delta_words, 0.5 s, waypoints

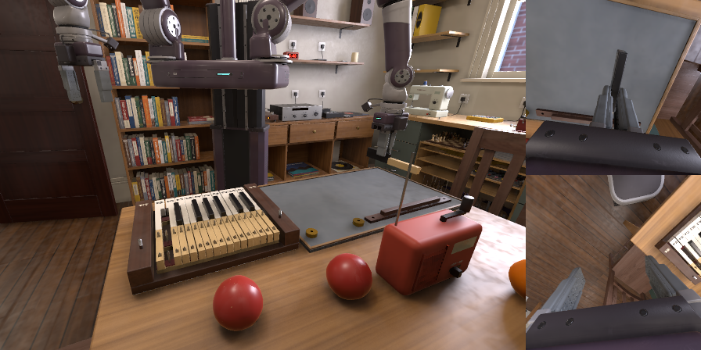R -447 45 662, 0 100 0, 96 0 -27, 94. L 390 211 755, 0 100 1, 92 -1 39, 10. Base. Camera 341, 0 36 93, 100 -1 0

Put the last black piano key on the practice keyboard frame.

R right 0 tipaway 0 L left 184 down 1 near 93 tipaway 0 close 10 B500500500
